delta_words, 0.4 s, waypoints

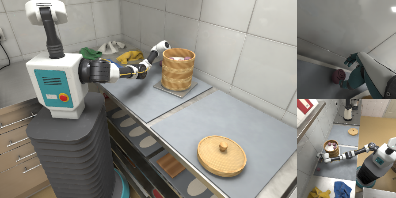R 239 680 1430, 21 97 8, 91 -23 35, 54, tips 15 12 124, 24 81 125, 6 81 125, -10 40 66, -21 39 60. Base. Camera 759, 1 58 82, 100 -1 0

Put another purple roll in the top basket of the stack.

R down 8 near 1 tipaway 0 open 3t500498500i500503500m500503500r500500500l500500499 B500500500
